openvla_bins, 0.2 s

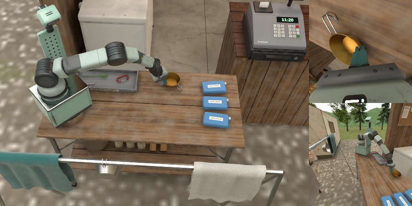R 64 -133 2064, 34 42 84, -84 54 7, 2. Camera 1610, 0 -60 -80

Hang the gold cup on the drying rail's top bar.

128 122 121 128 128 128 0
